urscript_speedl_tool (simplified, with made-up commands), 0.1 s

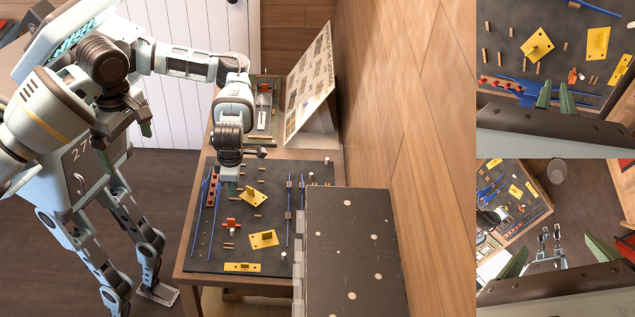R -249 634 677, 0 100 0, -47 0 -88, 110. L -60 1001 888, 0 100 1, -10 1 -99, 17. Base. Camera 1124, -3 70 71, 100 5 0

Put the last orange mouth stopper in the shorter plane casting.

right: speedl(in_tool([0.000, 0.000, 0.000, 0.00, 0.00, 0.00]), a=5)
right: rq_move(0)
left: speedl(in_tool([-0.015, 0.134, 0.078, 0.00, 0.00, 0.00]), a=5)
left: rq_move(216)
set_base([0.000, 0.000, 0.00])
